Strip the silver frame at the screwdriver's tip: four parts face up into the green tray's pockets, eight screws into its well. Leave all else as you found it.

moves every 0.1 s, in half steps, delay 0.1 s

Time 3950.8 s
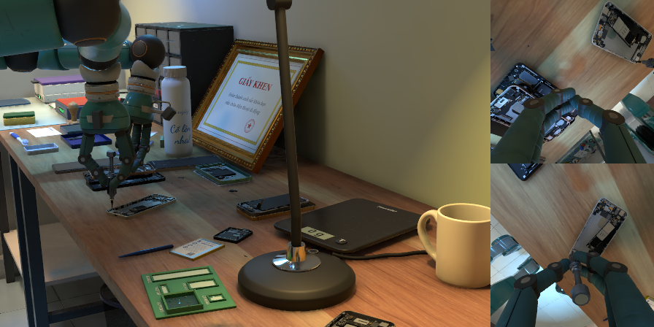C514 R434582548500600500600500509004t500490644i512510646m488511646e447505477 L438584589481595476467471410000t500505645i512497647m488495646e377529624

R499504496500396500500
R501504496500396500500e501502494
R501504496498402500500
R500504498498438500500
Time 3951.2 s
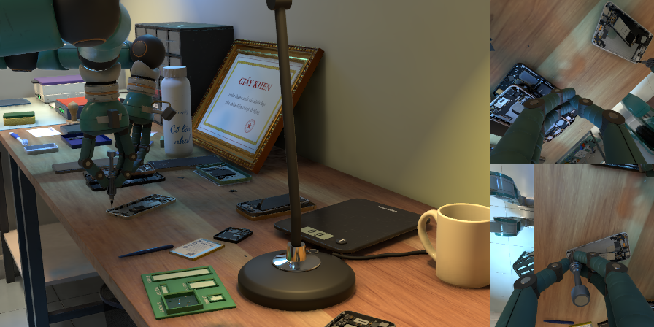C514 R434583547500600500567500574004t500490644i512510646m488511646e447505476 L438584589481595476467471410000t500505645i512497647m488495646e377529624

R500504500498476500500
hold
hold
R498504498
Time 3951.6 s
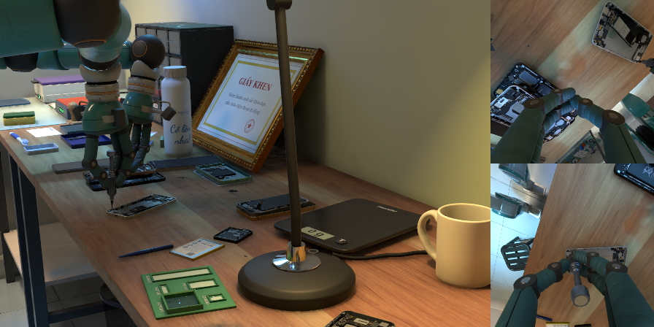C514 R434583547500600499559500581004t500490644i512510646m488511646e447505476 L438584589481595476467471410000t500505645i512497647m488495646e377529624

hold
hold
hold
hold
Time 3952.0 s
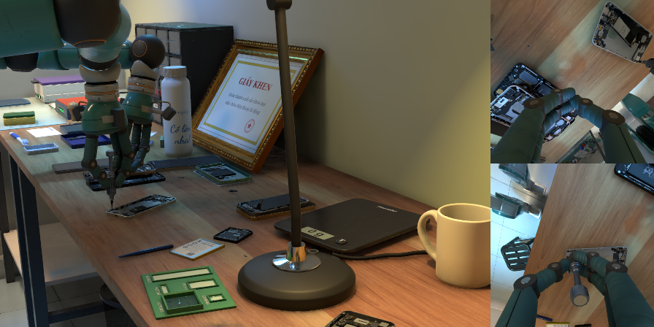C514 R434583547500600500559500581004t500490644i512510646m488511646e447505476 L438584589481595476467471410000t500505645i512497647m488495646e377529624

hold
hold
R500498500
R500494500
R502494500
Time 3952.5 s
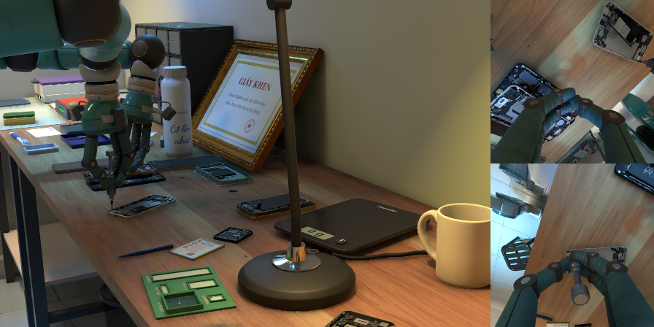C514 R434582547500600499559501581004t500490644i512510646m488511646e447505476 L438584589481595476467471410000t500505645i512497647m488495646e377529624

hold
R502500500
R500504500
hold
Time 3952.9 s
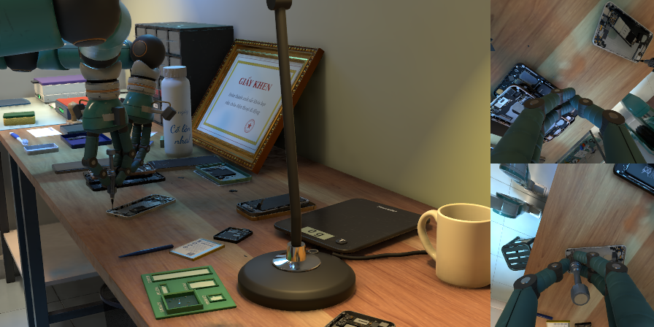C514 R435582547500600499559501581004t500490644i512510646m488511646e447505476 L438584589481595476467471410000t500505645i512497647m488495646e377529624

R500504500
R500504500
R500504500
hold
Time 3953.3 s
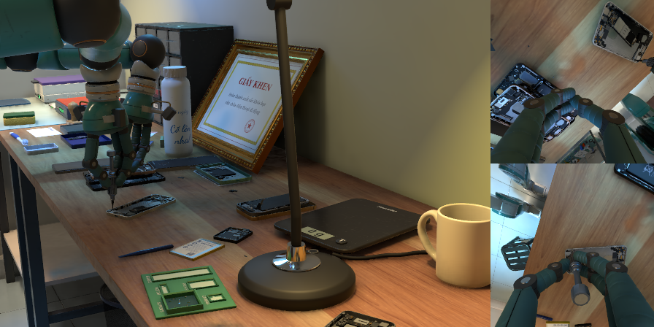C514 R435582547500600499559500581004t500490644i512510646m488511646e447505476 L438584589481595476467471410000t500505645i512497647m488495646e377529624

hold
hold
R500500498
R500496498
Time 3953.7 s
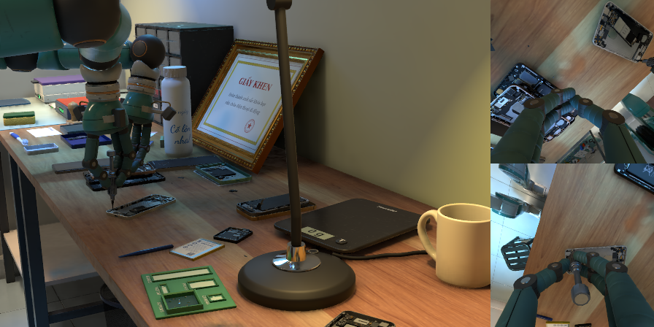C514 R435582547500600499559501581004t500490644i512510646m488511646e447505476 L438584589481595476467471410000t500505645i512497647m488495646e377529624

hold
R498496500
R498500500
R500502500
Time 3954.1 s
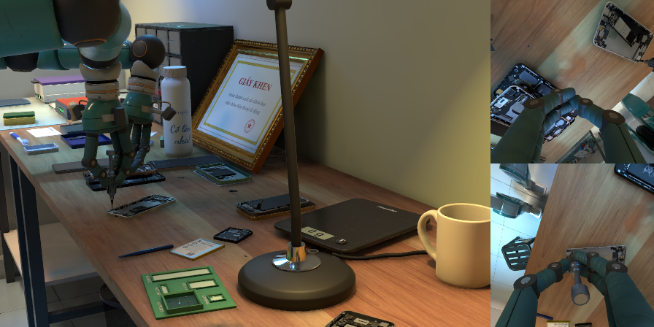C514 R434582547500600499559501581004t500490644i512510646m488511646e447505476 L438584589481595476467471410000t500505645i512497647m488495646e377529624

R500504500
R500504500
R500504500
R500506500
